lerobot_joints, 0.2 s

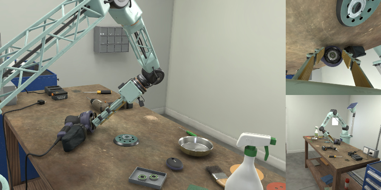R joints -21 54 88 31 77 -131, 625 412 64, -66 29 -69, -62 -73 28, 81. Torso joints 165. Base. Camera 36 -756 579, 56 78 -28, 82 -57 5
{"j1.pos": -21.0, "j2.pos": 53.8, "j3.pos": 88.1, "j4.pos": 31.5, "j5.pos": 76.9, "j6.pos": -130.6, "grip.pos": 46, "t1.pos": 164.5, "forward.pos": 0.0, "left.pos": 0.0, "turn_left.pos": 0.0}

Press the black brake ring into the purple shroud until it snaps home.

{"j1.pos": -21.5, "j2.pos": 53.5, "j3.pos": 89.0, "j4.pos": 31.8, "j5.pos": 75.8, "j6.pos": -130.7, "grip.pos": 43, "t1.pos": 164.5, "forward.pos": 0.0, "left.pos": 0.0, "turn_left.pos": 0.0}
